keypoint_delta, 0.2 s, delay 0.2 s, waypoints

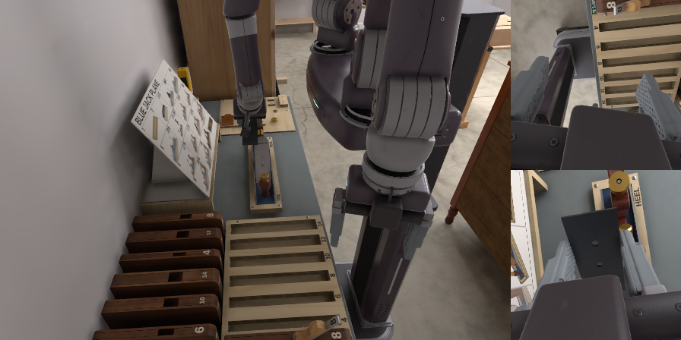R -44 533 934, -6 78 62, 100 4 5, 49. L 155 394 319, 0 100 1, -97 0 25, 94. Base. Camera 716, -3 62 79, 100 5 0

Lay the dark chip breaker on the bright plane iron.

R525538421520487519500481517 L500499500501501501500501499 B500500500
